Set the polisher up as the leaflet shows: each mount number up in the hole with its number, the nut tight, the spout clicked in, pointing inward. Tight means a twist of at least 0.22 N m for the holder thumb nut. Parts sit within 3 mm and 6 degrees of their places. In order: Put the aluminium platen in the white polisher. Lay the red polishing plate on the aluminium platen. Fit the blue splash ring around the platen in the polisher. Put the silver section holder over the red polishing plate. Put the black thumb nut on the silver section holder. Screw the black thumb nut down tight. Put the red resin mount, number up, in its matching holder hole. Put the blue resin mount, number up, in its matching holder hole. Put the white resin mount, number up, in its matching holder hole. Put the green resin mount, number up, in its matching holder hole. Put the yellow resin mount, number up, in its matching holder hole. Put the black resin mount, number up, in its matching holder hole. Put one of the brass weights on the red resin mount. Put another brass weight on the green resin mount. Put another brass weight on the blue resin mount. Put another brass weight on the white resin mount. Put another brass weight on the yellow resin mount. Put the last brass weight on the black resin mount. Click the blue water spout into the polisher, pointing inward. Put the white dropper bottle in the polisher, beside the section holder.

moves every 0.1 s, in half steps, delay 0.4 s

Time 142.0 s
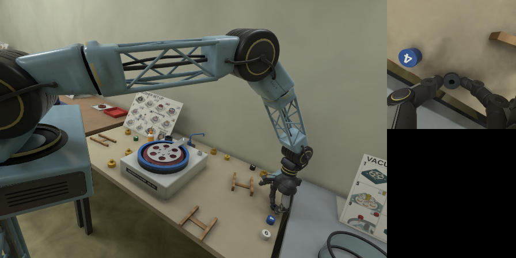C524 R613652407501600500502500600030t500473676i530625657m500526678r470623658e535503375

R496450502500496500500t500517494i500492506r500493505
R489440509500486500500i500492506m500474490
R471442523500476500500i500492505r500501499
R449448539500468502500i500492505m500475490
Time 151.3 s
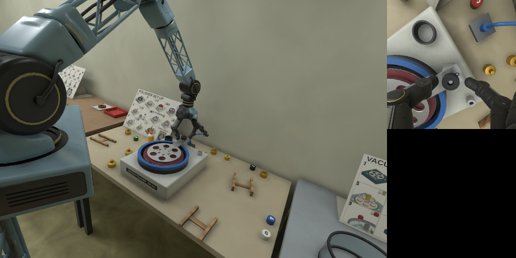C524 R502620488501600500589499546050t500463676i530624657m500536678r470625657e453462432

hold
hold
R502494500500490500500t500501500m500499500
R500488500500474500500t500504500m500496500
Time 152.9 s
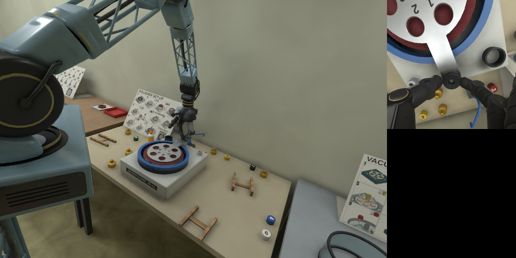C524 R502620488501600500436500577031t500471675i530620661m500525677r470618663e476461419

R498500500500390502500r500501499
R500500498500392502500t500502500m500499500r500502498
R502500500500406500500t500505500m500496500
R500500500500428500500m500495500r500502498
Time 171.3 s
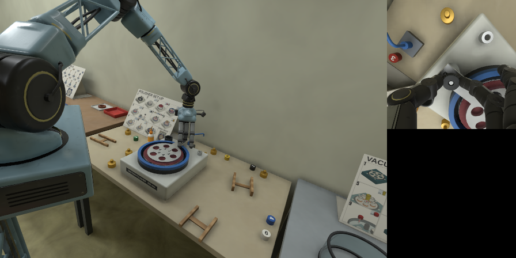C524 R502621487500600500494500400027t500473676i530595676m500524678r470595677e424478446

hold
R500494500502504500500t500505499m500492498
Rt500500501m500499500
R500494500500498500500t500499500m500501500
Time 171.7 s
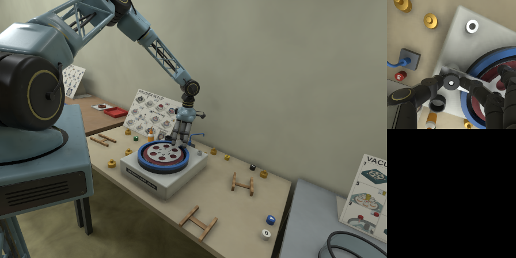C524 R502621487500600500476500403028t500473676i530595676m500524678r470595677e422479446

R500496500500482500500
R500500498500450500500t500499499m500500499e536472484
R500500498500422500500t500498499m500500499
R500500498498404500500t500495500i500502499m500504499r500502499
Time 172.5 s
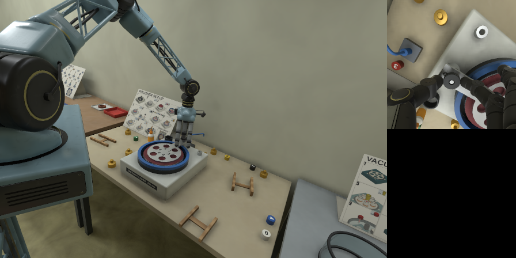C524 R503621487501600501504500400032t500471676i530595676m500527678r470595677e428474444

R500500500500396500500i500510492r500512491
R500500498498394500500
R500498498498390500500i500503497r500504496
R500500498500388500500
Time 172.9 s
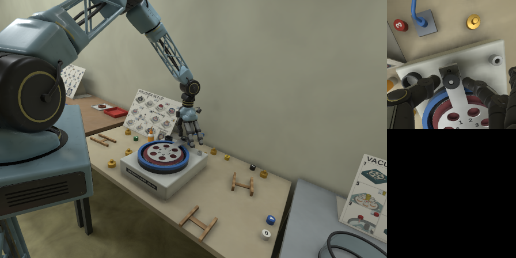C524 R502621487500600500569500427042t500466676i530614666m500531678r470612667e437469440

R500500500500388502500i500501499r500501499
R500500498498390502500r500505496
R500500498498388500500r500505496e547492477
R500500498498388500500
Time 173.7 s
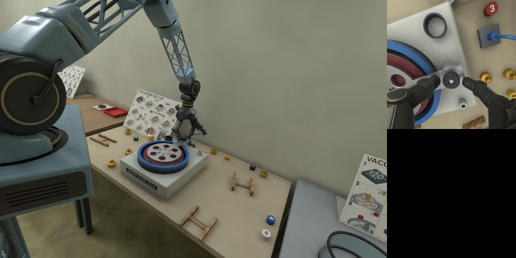C524 R502621487501600500575499567042t500466676i530625657m500531678r470624657e457461429

R498500500498388500500
R500500500498388500500e547504477
R502500498500388502500
R500500498500390502500
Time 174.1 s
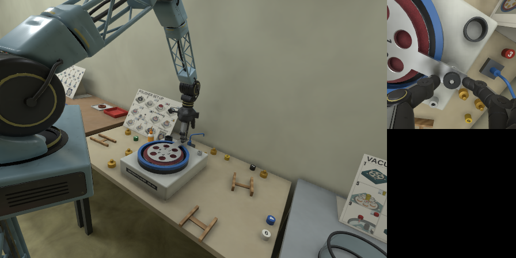C524 R502621487500600500505500600042t500466676i530625657m500531678r470624658e468461424

R500502498500390502500
R498502500498388500500
R500500500498388500500
R500500500500394500500t500502500m500498500e543514475
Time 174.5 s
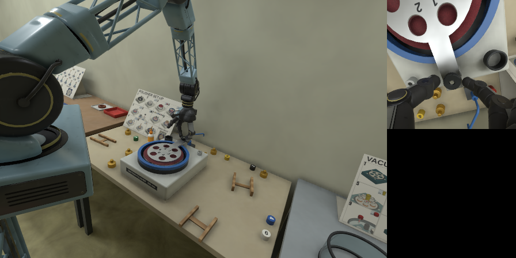C524 R502621487500600500426500567042t500466676i530625657m500531678r470623658e481462417

R500500500500410502500t500505500m500495500
R500502500500432502500
R500500500500462500500t500505500m500495500
R500500500500498500500t500505500m500495500
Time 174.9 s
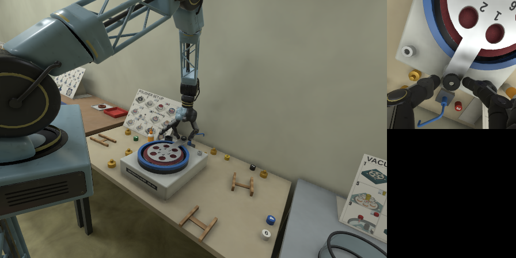C524 R502621487501600500400501495042t500466676i530625657m500531678r470623658e491464412

R498500500500548500500t500505500m500499500
R500500500500590500500t500502499m500497499r500501499
R500500498502608500500t500509497i500495504m500484494r500499501
R500500498502612500500t500518493i500493506m500471488r500495504
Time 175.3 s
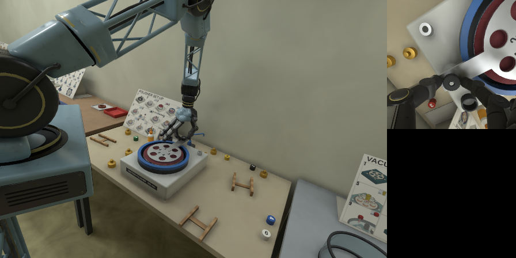C524 R502621487500600500410500456033t500471676i530625657m500527678r470623658e495466409

R502498500500610500500t500522491i500493506m500466484r500492507
R502498500500610500500t500521492i500492506m500467485r500491507
R502496500500610498500t500521492i500492506m500466485r500492506e442488530
R502496500500610498500i500492506r500492506
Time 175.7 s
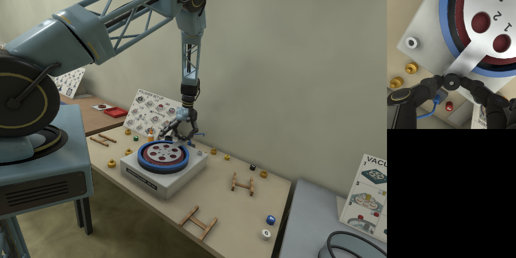C524 R502621487500600501401500513028t500473675i530622659m500525678r470622659e487463414

R502496500500610498500i500492505r500492505
R504496500502610498500i500492505
R504496498502610498500i500492505r500497502
R504496498500610500500i500492505r500496502
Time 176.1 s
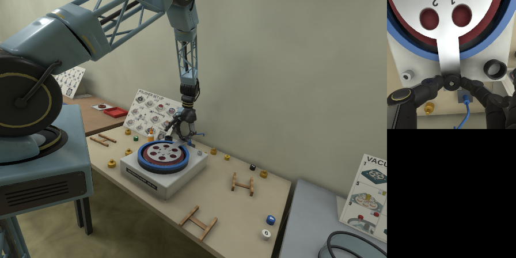C524 R502621487500600500438500579026t500475675i530613666m500524677r470613667e476461420

R504496498500610500500e445502528
R504496498500610500500
R504496498500610498500r500496502
R504496498500610498500
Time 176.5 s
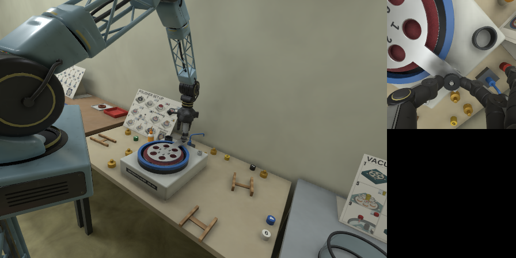C524 R502621487500600501511499599026t500475675i530604672m500524677r470607671e467461425

R504494496500610498500i500499500r500496502
R504494496500610498500
R504496496502610500500
R502494496502598500500i500498501r500498501
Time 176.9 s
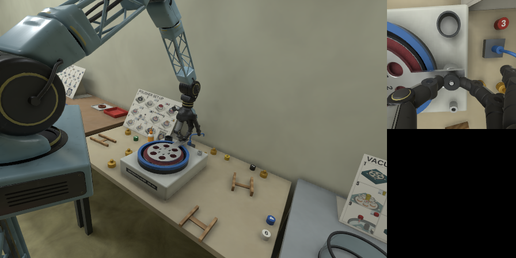C524 R502621488500600500571500571026t500474675i530599675m500524677r470602673e459462429

R502494496500558500500
R502496496498520498500
hold
R502494496500500500500
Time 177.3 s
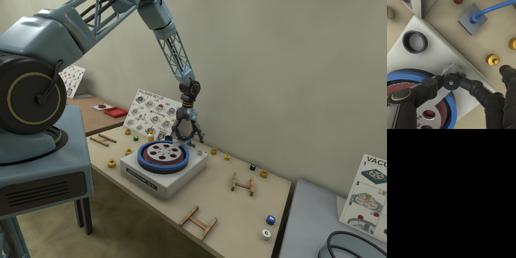C524 R502621488500600500600500502026t500474675i530598675m500523677r470598675e449464434

hold
hold
R502494496500518498500
R502496496500544498500e472508513
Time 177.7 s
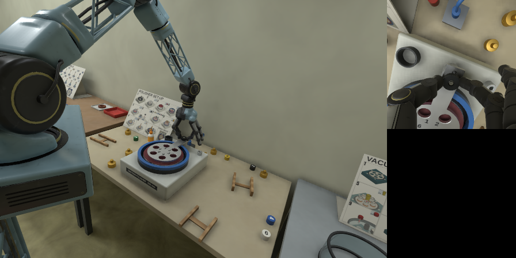C524 R502621488500600500597500476026t500474675i530596676m500523677r470597676e445465436

R502494498500562500500
R502494498500566500500
R502496498500550500500
R498498496500526500500
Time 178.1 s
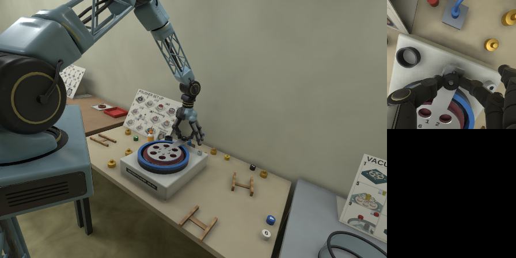C524 R502621488500600500595500467026t500474675i530596676m500523677r470597676e443466437

hold
hold
R497498494500522500500
R497498494500542500500
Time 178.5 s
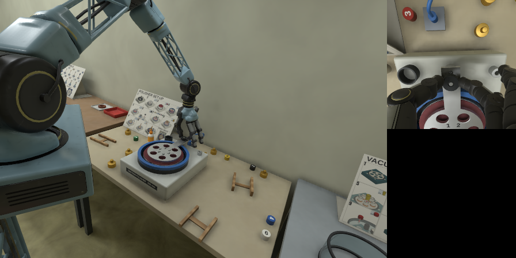C524 R503621488500600500577500436026t500473676i530596676m500523677r470597676e439468439

R497498494500536502500
R496498496498518502500
hold
Rt500523491i500499500m500468486r500499500
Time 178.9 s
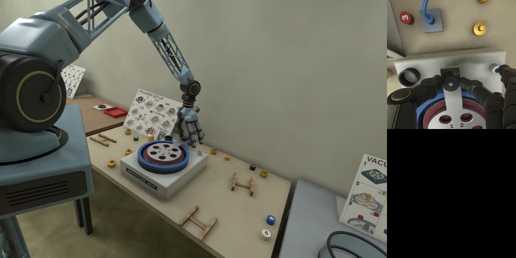C524 R503621488501600501569500427026t500473676i530596676m500523677r470597676e437469440

R498498498500500500500
R498498496500512500500
R498498496500536500500i500499500r500498500
R498498498500542500500
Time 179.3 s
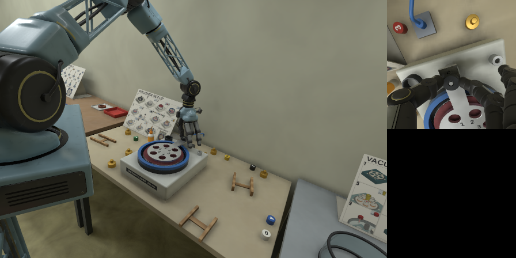C524 R503621488500600500560500420026t500473676i530596676m500523677r470597676e436469440

R498498498500526500500
hold
R496500496500502500500
hold
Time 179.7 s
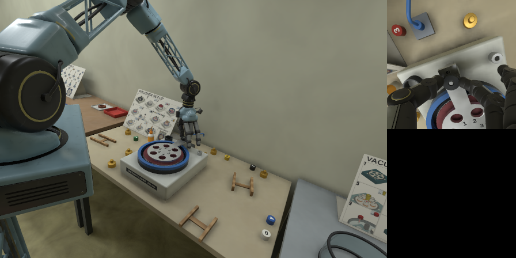C524 R503621488500600500548500412027t500473676i530595676m500523678r470595676e434470441

hold
R494500495500504502500t500516494m500475490
R494500495500506502500t500506498m500491497
R494500495500502500500t500499500m500500501
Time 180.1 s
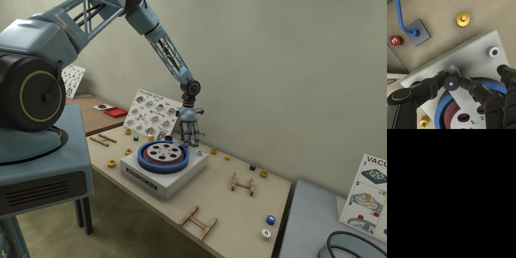C524 R503621488501600500542500409026t500474675i530594676m500523678r470594676e434471441

R494500497498496500500m500501500
R496500498498492500500e494504501
R498502498498484502500t500500499m500500499e500502500
R498502498500452502500t500497500i500504498m500502499r500504498
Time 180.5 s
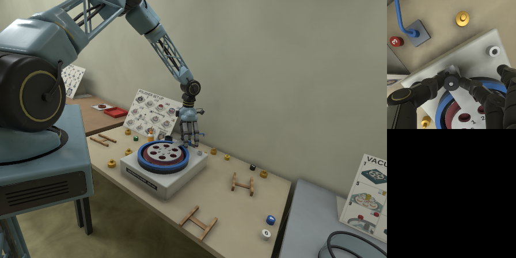C524 R503621488500600501540501408027t500473675i530594676m500524678r470594676e434470441

R498500498500420500500t500494500i500513494m500506499r500512494
R500500498498400500500t500494500i500517491m500506499r500516491
R500500500498394500500t500496500i500516490m500504500r500521488
R500500500498400500500t500504501i500520485m500497501r500521486
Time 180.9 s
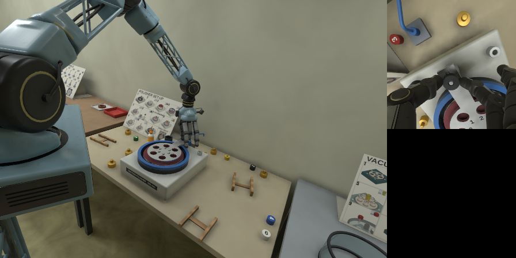C524 R503621487501600500545500411031t500472676i530594676m500526678r470594676e433471441

R502500500500416502500t500504501m500495501r500515489
R500498500500442502500t500504500m500496500
R500500500500470500500t500506500m500495500
R498500498500502500500t500501500i500501499m500495500e492502503
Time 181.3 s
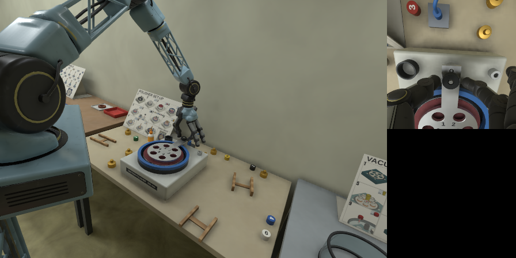C524 R502621487501600500589499454042t500466675i530610668m500531677r470610668e441467437

R498500498500532500500
R500500498500550500500t500505498i500500501m500495498
R500500500502556500500t500514495i500495504m500482493r500495505
R500498500502544500500t500522492i500493506m500470487r500493506
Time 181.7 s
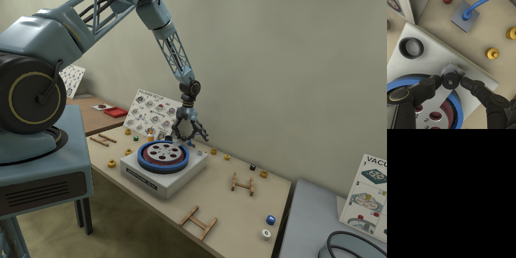C524 R502621488501600500600499498032t500471676i530625657m500526678r470624657e447464435

R500498500500524500500t500524491i500493506m500467485r500493506
Ri500492506r500490508
Ri500492506r500493505
Ri500492506r500495503
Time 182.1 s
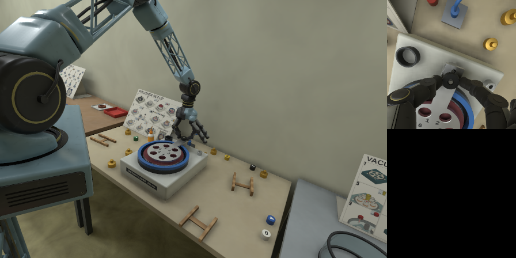C524 R502621487500600500595500469029t500472676i530624657m500524678r470624657e444466436

Ri500492505r500497502
Ri500492505
R502496500i500492505
Ri500492505
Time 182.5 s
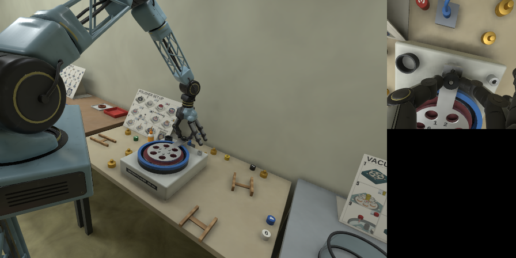C524 R502621487500600500592500460026t500473675i530614665m500523677r470611668e442466437

Ri500492504
hold
hold
R502496500502532500500i500497501
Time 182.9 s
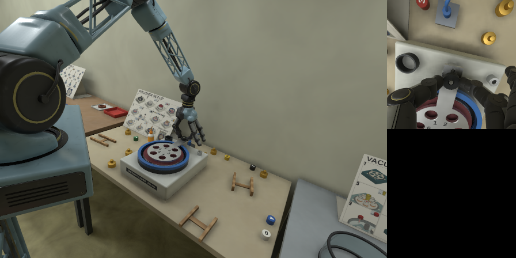C524 R502621487500600500592500461026t500473675i530604672m500523677r470605672e442466437

R502496500502562500500
R500496498500578500500
R500496498500580500500
R497498494500580500500
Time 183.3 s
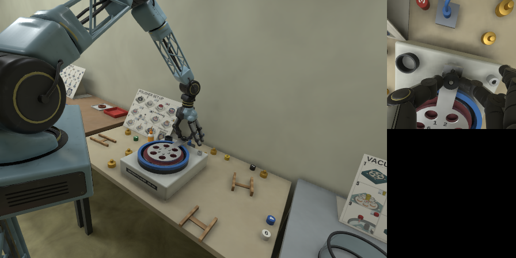C524 R502621487500600500592500460026t500473675i530597675m500523677r470605672e442467437

R496498496500574500500
R500500498500548500500
R498502498500522500500
Rt500516494m500470486
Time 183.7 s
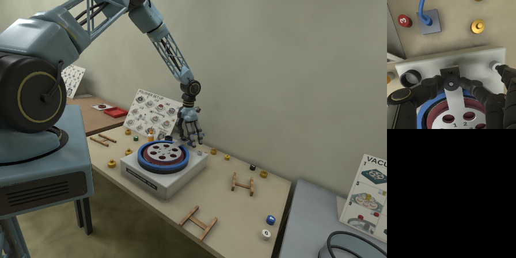C524 R503621488500600500560500420026t500474675i530595676m500523677r470605672e435469440

Ri500501500m500479490r500503498
Rm500477490
R492508501t500508497i500504498m500480492r500505496e491510507
R492502501t500499500i500514492m500494497r500510493
